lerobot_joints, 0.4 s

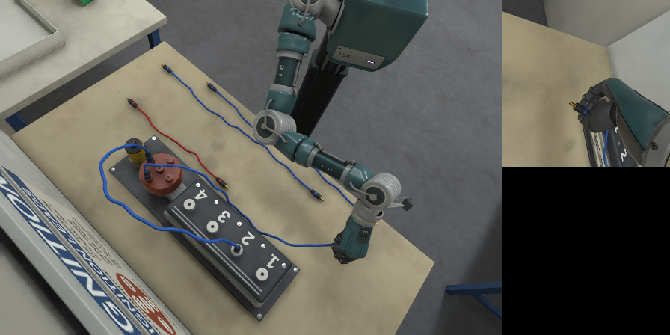R joints 53 2 -55 83 16 -96 35, 592 87 139, -5 -24 -97, 97 23 -11, 11, tips 15 35 124, 24 61 125, 6 61 125, -10 42 56, -22 41 51. Torso joints 734. Base. Camera 808 -208 930, -43 1 -90, -22 97 12
{"j1.pos": 53.1, "j2.pos": 2.0, "j3.pos": -54.9, "j4.pos": 83.2, "j5.pos": 15.8, "j6.pos": -96.0, "j7.pos": 34.7, "grip.pos": 11, "thumb_x.pos": 15.3, "thumb_y.pos": 35.2, "thumb_z.pos": 123.9, "index_x.pos": 23.6, "index_y.pos": 60.8, "index_z.pos": 125.3, "middle_x.pos": 6.0, "middle_y.pos": 61.1, "middle_z.pos": 124.6, "ring_x.pos": -9.8, "ring_y.pos": 42.2, "ring_z.pos": 56.0, "little_x.pos": -21.8, "little_y.pos": 41.2, "little_z.pos": 51.0, "t1.pos": 733.9, "forward.pos": 0.0, "left.pos": 0.0, "turn_left.pos": 0.0}

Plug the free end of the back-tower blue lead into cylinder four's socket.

{"j1.pos": 57.7, "j2.pos": 13.9, "j3.pos": -59.4, "j4.pos": 95.0, "j5.pos": 21.5, "j6.pos": -101.6, "j7.pos": 13.4, "grip.pos": 0, "thumb_x.pos": 18.5, "thumb_y.pos": 61.2, "thumb_z.pos": 112.7, "index_x.pos": 21.2, "index_y.pos": 47.1, "index_z.pos": 120.3, "middle_x.pos": 5.3, "middle_y.pos": 49.0, "middle_z.pos": 118.9, "ring_x.pos": -9.9, "ring_y.pos": 42.0, "ring_z.pos": 56.2, "little_x.pos": -21.3, "little_y.pos": 40.8, "little_z.pos": 51.3, "t1.pos": 733.6, "forward.pos": 0.0, "left.pos": 0.0, "turn_left.pos": 0.0}
